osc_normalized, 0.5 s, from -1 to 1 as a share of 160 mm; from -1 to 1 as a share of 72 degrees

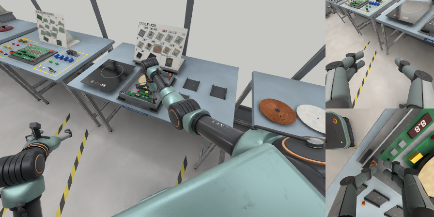R 658 -176 939, 1 0 -100, 100 0 1, 14, tips 0 -16 145, 12 16 146, -12 16 147. L 509 295 1065, 80 13 -59, -2 -97 -24, 69, tips 0 43 146, 12 -43 147, -12 -43 146. Base. Head -22 52. Camera 121 -27 1537, 57 -23 -79, -37 -93 0

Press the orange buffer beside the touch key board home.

[-0.001, 0.000, -0.051, 0.000, 0.000, 0.000, 0.74, 0.000, -0.011, 0.000, 0.000, 0.000, 0.000, 0.000, 0.000, 0.000, 0.000, 0.000, 0.000, 0.000, 0.000, 0.000, -0.11, 0.000, 0.000, 0.000, 0.000, 0.000, 0.000, 0.000, 0.000, 0.000, 0.000, 0.000, 0.000, 0.000, 0.000]
